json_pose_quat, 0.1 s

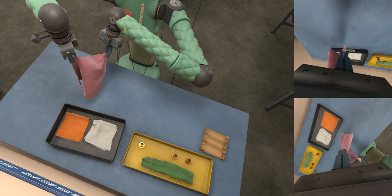R 781 -40 443, 0 0 -100, -68 -74 0, 2. L 586 14 288, 39 -14 -91, 18 98 -7, 2. Base. Camera 1150 373 1089, -45 -8 -89, -35 93 9
{"right": {"position": [0.781, -0.040, 0.443], "rotation": [0.000, 0.932, -0.363, 0.002], "gripper": 0.002}, "left": {"position": [0.586, 0.014, 0.288], "rotation": [0.204, 0.082, 0.974, -0.054], "gripper": 0.002}, "base": [0.000, 0.000, 0.000]}

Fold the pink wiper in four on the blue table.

{"right": {"position": [0.779, -0.029, 0.428], "rotation": [0.000, 0.953, -0.302, 0.002], "gripper": 0.000}, "left": {"position": [0.565, 0.016, 0.297], "rotation": [0.155, 0.067, 0.985, -0.044], "gripper": 0.000}}
